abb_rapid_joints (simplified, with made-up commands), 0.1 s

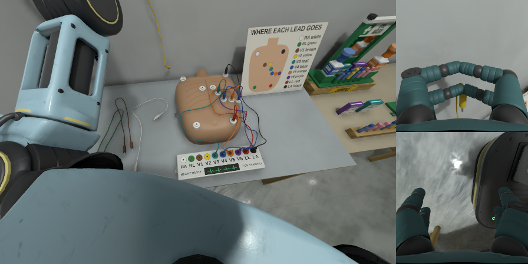R joints -43 7 0 59 -164 19 75, -51 -290 429, -5 0 -100, -5 100 0, 112, tips 19 -66 131, 19 66 131, -19 66 131, -19 -66 131. L joints 104 12 11 59 8 -83 74, 648 382 1496, 99 -1 -14, -1 -100 0, 0, tips 19 2 108, 19 -7 111, -19 -4 106, -19 9 105. Torso joints 676. Base. Head 20 62. Camera 112 22 1357, 44 16 -88, 33 -94 0
T_ROB_R: MoveAbsJ [-43.5,6.6,0.4,59.0,-163.6,18.8,75.2], v10, fine, tool0;
T_ROB_R: g_MoveTo 111.7;
T_ROB_R: Set_thumb [18.6,-66.0,131.1];
T_ROB_R: Set_index [18.6,65.9,131.1];
T_ROB_R: Set_middle [-18.6,65.8,131.2];
T_ROB_R: Set_ring [-18.6,-65.9,131.1];
T_ROB_L: MoveAbsJ [103.8,12.5,10.8,58.6,8.1,-82.9,74.1], v10, fine, tool0;
T_ROB_L: g_MoveTo 0.0;
T_ROB_L: Set_thumb [18.6,2.0,108.5];
T_ROB_L: Set_index [18.6,-6.6,111.0];
T_ROB_L: Set_middle [-18.6,-4.0,106.0];
T_ROB_L: Set_ring [-18.6,8.6,105.4];
Set_torso [676.3];
Set_base [0.0,0.0,0.0];
Set_head [19.5,62.0];

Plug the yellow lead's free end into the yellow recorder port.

T_ROB_R: Set_thumb [18.6,-65.8,131.2];
T_ROB_R: Set_index [18.6,65.7,131.2];
T_ROB_R: Set_middle [-18.6,65.7,131.2];
T_ROB_R: Set_ring [-18.6,-65.7,131.2];
T_ROB_L: MoveAbsJ [104.9,14.5,11.8,59.4,9.0,-85.5,72.5], v150, fine, tool0;
T_ROB_L: g_MoveTo 0.1;
T_ROB_L: Set_thumb [18.6,-12.6,95.0];
T_ROB_L: Set_index [18.6,16.0,85.6];
T_ROB_L: Set_middle [-18.6,10.9,90.4];
T_ROB_L: Set_ring [-18.6,-5.5,92.5];
Set_base [0.1,-0.1,0.0];
Set_head [19.4,62.0];
